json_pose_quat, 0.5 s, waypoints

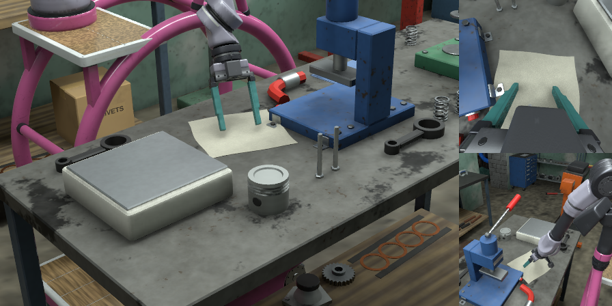R 138 532 25, 20 49 -85, 92 -38 0, 72. Camera 1138 1729 756, -56 -69 -46, -77 64 -3
{"arm": {"position": [0.138, 0.532, 0.025], "rotation": [0.154, -0.800, -0.533, -0.228], "gripper": 0.072}}

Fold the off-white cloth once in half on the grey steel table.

{"arm": {"position": [0.139, 0.534, 0.012], "rotation": [0.144, -0.802, -0.538, -0.217]}}
